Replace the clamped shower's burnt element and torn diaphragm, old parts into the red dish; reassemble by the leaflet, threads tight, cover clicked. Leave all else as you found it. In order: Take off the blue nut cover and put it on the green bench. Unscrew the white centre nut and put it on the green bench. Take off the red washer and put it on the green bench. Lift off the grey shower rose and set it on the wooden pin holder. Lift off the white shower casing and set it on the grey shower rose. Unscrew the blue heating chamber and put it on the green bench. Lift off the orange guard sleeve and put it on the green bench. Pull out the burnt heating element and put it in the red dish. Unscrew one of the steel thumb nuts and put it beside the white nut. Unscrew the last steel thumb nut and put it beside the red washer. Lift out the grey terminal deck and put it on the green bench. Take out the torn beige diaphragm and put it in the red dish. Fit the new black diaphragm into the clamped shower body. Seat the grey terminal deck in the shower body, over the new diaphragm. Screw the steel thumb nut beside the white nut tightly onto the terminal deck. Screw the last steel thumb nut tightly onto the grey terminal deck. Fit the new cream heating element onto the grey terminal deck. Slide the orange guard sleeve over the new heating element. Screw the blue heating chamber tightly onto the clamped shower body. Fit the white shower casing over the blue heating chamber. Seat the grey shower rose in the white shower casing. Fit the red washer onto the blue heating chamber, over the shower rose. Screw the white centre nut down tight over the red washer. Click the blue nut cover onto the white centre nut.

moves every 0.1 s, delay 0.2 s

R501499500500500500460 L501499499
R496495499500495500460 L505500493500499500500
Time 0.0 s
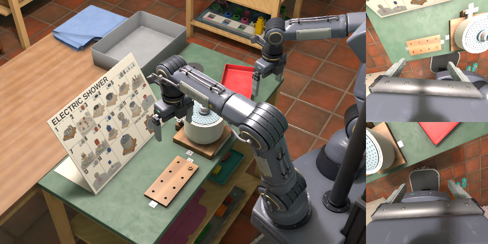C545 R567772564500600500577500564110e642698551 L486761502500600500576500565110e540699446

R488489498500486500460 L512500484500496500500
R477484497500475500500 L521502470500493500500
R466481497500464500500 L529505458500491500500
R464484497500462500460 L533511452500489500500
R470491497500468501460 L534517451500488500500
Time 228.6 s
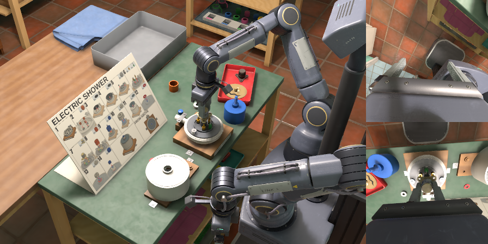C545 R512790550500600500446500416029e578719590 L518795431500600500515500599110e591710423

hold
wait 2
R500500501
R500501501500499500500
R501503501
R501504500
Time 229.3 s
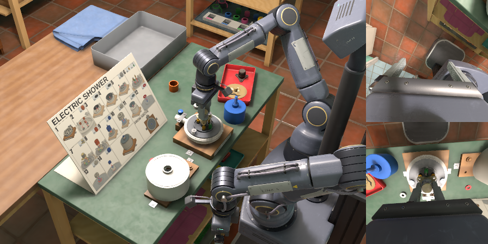C545 R512792550500600500447500415029e577719590 L518795431500600500515500599110e591710422

R501504500
R501504500
R501504500
R501504500
R501504500
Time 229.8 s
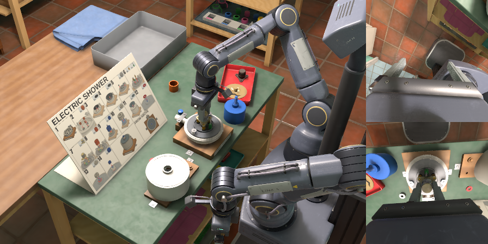C545 R512794550500600500447500415029e577720591 L518795431500600500515500599110e591710422

R501503500
hold
hold
R500500500500500500511
hold
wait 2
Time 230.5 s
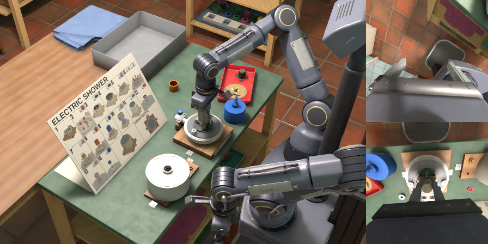C545 R512795550500600500447500415029e576720591 L518795431500600500515500599110e591710422

hold
hold
R501498500500501500500
R501489500500504500500
R501479500500509501500
R501472500500513501500
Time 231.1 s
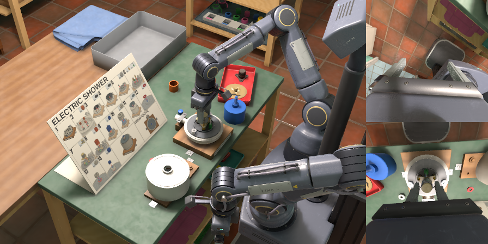C545 R512795550500600500446500416040e577720590 L518795431500600500515500599110e591710422

R499470504500517500514
R494472517500523500500
R488477532500530500500
R482485545500539500500
R478492553500545500500
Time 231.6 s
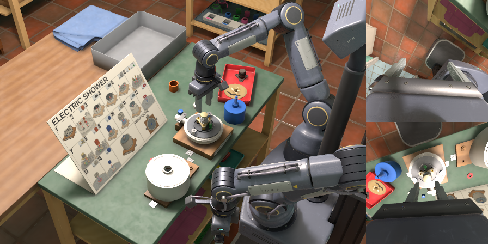C545 R510782553500600500426500432043e580715588 L518795431500600500515500599110e591710422

R476498557500549500500e489509505
R477503556500551500500e486512506
R478508556500552500500e483514505
R478511555501551500500e480517504
R478515554501550500500
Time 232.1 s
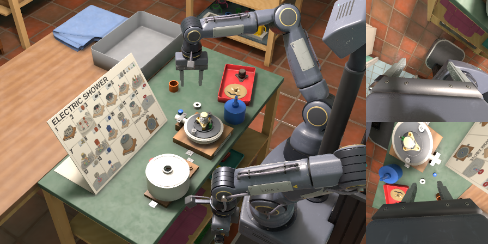C545 R498779583500600499401500516054e575720589 L518795431500600500515500599110e591710422

R478520553501549500500
R479526550501545501500
R480532546500542501500
R486536534500534501500
R491539523501527500500
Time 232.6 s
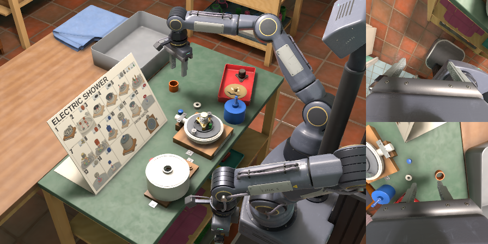C545 R488788608501600500442500582054e564730591 L518795431500600500515500599110e591710422

R496533510501515500500
R499526503
R501514500500501501500
hold
R500499499
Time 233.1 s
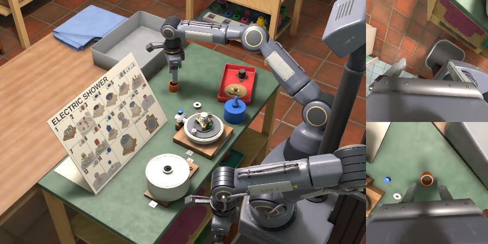C545 R484805619501600500478500598054e558741594 L518795431500600500515500599110e592710422

hold
R501500499
R501506500
R501513500
R501517500
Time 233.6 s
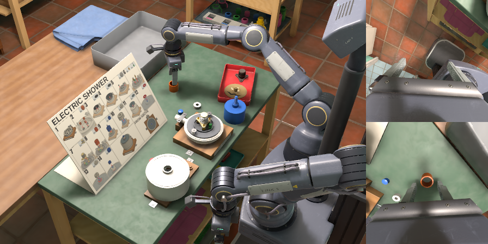C545 R484807618500600500479500598054e558741594 L518795431500600500515500599110e592710422

R502516499
R502513499
R501509500
hold
hold
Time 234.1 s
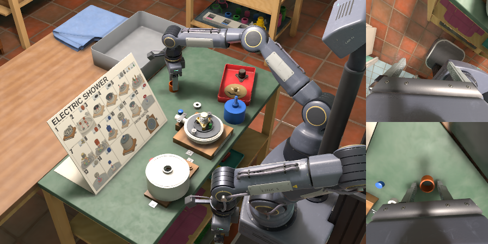C545 R484815618500600500479500598054e558743595 L518795431500600500515500599110e592710422

hold
R500499499500499500494
hold
hold
R501499500
R501499500500500500494
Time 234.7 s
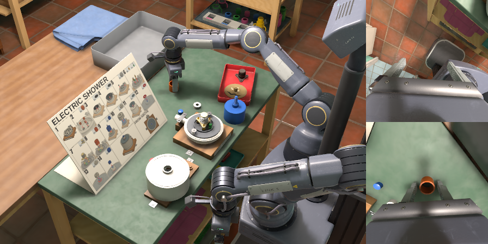C545 R484816618500600500478500598053e557744595 L518795431500600500515500599110e592710423

hold
R501499500500500500494
hold
R501499500500500500494
hold
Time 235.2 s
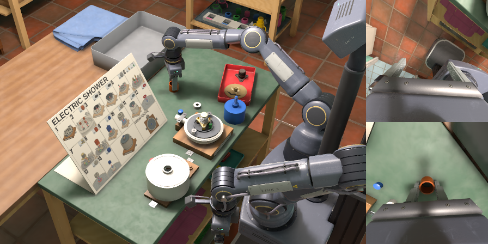C545 R484815619500600500478500598038e557744595 L518795431500600500515500599110e592710423

R501500499500500500494
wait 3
R502489497500501500500
R504477492500502500500
R509467479501504501500
R515465466500506500500e521467494
R520465456500507500500
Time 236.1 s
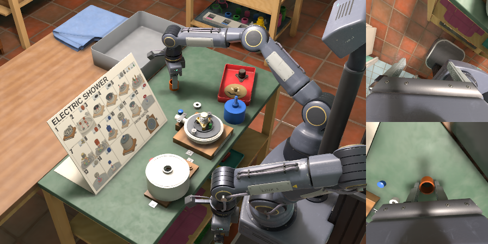C545 R485810616500600500480500598038e560737594 L518795431500600500515500599110e592710423

R522468451499508500500
R522471448499508500500
R523473447500509499500
R523475446500510499500
R523476446500510500500
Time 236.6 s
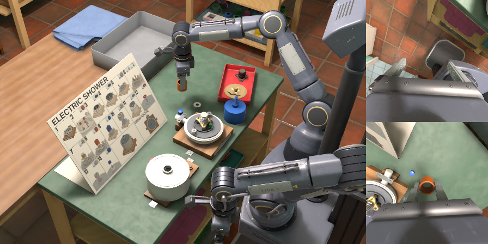C545 R493795595499600500492500600038e571722589 L518795431500600500515500599110e591710423

R523479447499509500500
R524480445499508500500
R523483447499507499500
R522486450500506500500
R516495464500504500500
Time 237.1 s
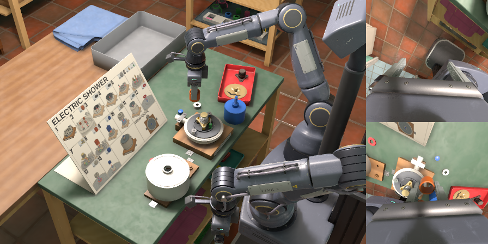C545 R506782564500600500510500600038e582708577 L518795431500600500515500599110e591710423

R511503476499503500500
R505511489
R502514497e496504504
R501511501
hold
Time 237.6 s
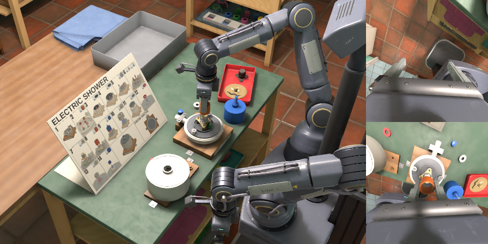C545 R512783550500600500516500599038e584706574 L518795431500600500515500599110e591710422

hold
hold
R500500500
hold
R500502500
R501503500
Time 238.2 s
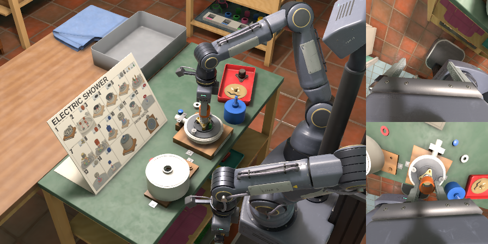C545 R512785550500600500515500599038e583706575 L518795431500600500515500599110e591710423

R501505500
R501505500
R501505500
R500505501
R500505501
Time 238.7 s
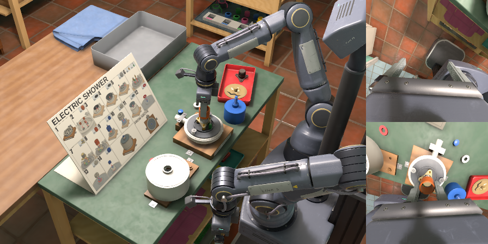C545 R512787550500600500515500599038e583707575 L518795431500600500515500599110e591710422

R501505500
R501505500
R501505500
R501505500
R501505500
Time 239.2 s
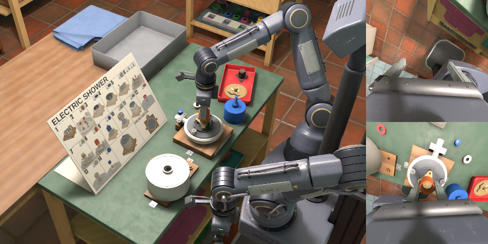C545 R511790550500600500515500599038e582707575 L518795431500600500515500599110e591710422

R501505500
R501505500
R501505500
R501505500
R501503500
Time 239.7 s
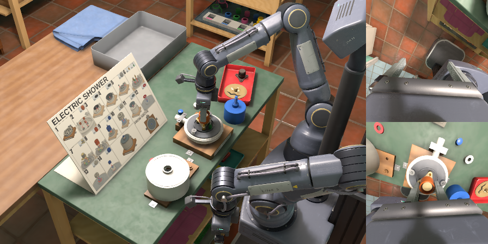C545 R511793550500600500515500599038e581708575 L518795431500600500515500599110e591710422

hold
hold
R500500500500500500511
hold
hold
R501500500
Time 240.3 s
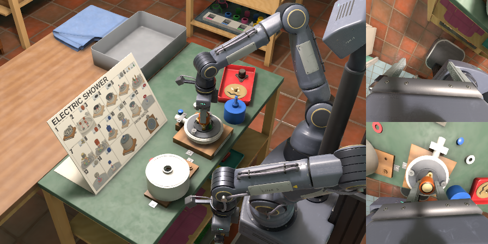C545 R511794550500600500516500599038e580708575 L518795431500600500515500599110e591710422

hold
hold
R501494500
R501485500
R501474500500495500540
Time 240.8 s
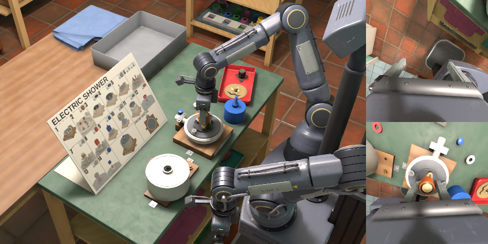C545 R511794550500600500516500599049e580708575 L518795431500600500515500599110e591710422

R502465502500488500540
R508460507501479500540
R516460513500470500540
R526470522500461500527
R536487531500455500500
